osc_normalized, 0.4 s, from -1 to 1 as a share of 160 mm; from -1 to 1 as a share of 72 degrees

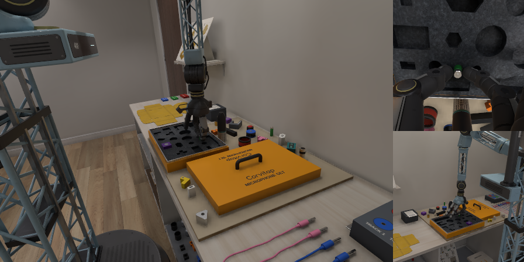R 539 168 832, -1 1 -100, -17 99 1, 16, tips 0 -22 176, 30 113 166, 0 17 178, -30 118 163. Base. Camera 353 -745 1242, 17 91 -39, 97 -22 -9

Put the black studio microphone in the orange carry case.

[0.002, 0.005, 0.098, -0.001, -0.003, -0.003, 0.64, 0.000, -0.036, 0.001, 0.000, 0.049, -0.040, 0.000, 0.041, 0.000, 0.000, 0.021, -0.016, 0.000, 0.000, 0.000]
